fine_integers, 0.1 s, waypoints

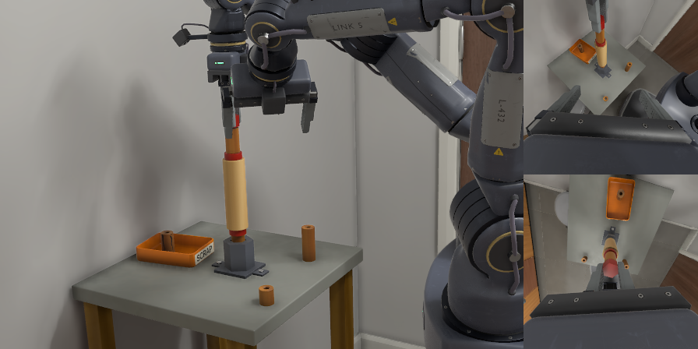R 524 -16 289, 0 0 -100, 7 -100 0, 25. L 412 132 309, 26 -55 -79, -90 -43 0, 110. Base. Camera 42 1269 563, 31 -91 -27, -95 -31 -5
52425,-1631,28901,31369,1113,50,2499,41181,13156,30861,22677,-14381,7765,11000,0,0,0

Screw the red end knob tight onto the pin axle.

52427,-1632,28888,30925,-5296,26,36,41180,13223,30922,22733,-14329,7750,11000,50,-8,5
